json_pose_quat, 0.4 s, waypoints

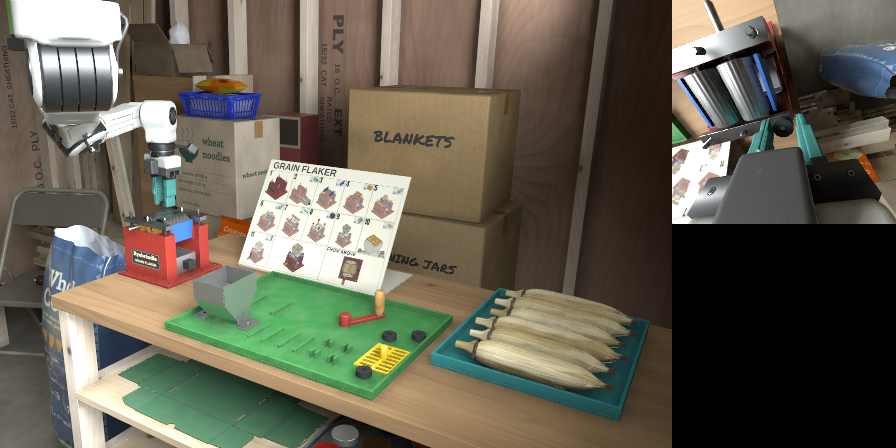R 844 391 165, -1 0 -100, 10 99 0, 34. Base. Camera -237 -798 544, 82 50 -27, 52 -85 2
{"arm": {"position": [0.844, 0.391, 0.165], "rotation": [0.003, -0.051, -0.999, -0.001], "gripper": 0.034}, "base": [0.000, 0.000, 0.000]}

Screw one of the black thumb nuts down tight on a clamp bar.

{"arm": {"position": [0.843, 0.391, 0.164], "rotation": [0.003, -0.049, -0.999, -0.001], "gripper": 0.000}}
